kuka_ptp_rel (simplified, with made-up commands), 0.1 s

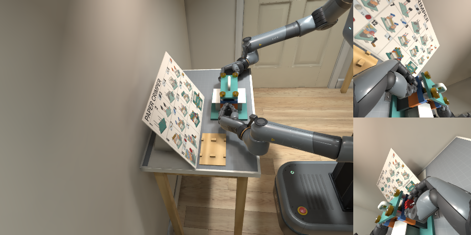R joints -3 42 -12 86 137 -44 -6, 514 -208 888, 7 100 0, 98 -7 -17, 23, tips 17 25 124, 25 63 125, 6 65 125, -13 41 59. L joints 3 17 -23 92 99 -33 13, 525 -20 887, -6 -100 0, -98 6 18, 0, tips 16 -41 123, 24 -52 125, 6 -51 125, -13 -41 61. Torso joints 728. Base. Camera 567 771 1609, 16 -70 -69, -99 -10 -14

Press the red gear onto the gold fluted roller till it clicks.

R: PTP_REL {A1 -0.02, A2 -0.02, A3 0.06, A4 -0.10, A5 0.02, A6 -0.12, A7 -0.06}
R: GRIP(8.1)
R: SET_thumb({thumb_x -0.4, thumb_y -4.3, thumb_z 1.5})
R: SET_index({index_x 0.5, index_y 3.4, index_z 0.5})
R: SET_middle({middle_x 0.0, middle_y 2.4, middle_z 1.1})
